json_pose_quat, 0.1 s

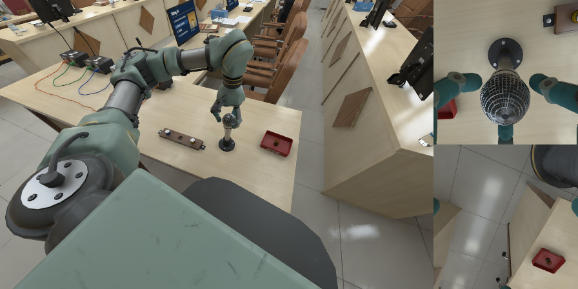R 380 -346 358, 0 0 -100, 0 100 0, 142, tips 0 -82 147, 71 41 147, -71 41 147. L 463 210 170, 0 0 -100, -50 87 0, 57, tips 0 36 146, 32 -18 146, -32 -18 146. Base. Head 31 54. Camera 88 37 568, 50 31 -81, 52 -86 0
{"right": {"position": [0.380, -0.346, 0.358], "rotation": [0.000, 0.000, 1.000, 0.001], "gripper": 0.142, "thumb": [0.000, -0.082, 0.147], "index": [0.071, 0.041, 0.147], "middle": [-0.071, 0.041, 0.147]}, "left": {"position": [0.463, 0.210, 0.170], "rotation": [0.000, -0.256, 0.967, 0.000], "gripper": 0.057, "thumb": [0.000, 0.036, 0.146], "index": [0.032, -0.018, 0.146], "middle": [-0.032, -0.018, 0.146]}, "base": [0.000, 0.000, 0.000], "head": [0.544, 0.940]}

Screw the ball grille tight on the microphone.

{"left": {"position": [0.463, 0.211, 0.170], "rotation": [0.000, -0.255, 0.967, 0.000], "gripper": 0.049, "thumb": [0.000, 0.032, 0.146], "index": [0.028, -0.016, 0.146], "middle": [-0.028, -0.016, 0.146]}}
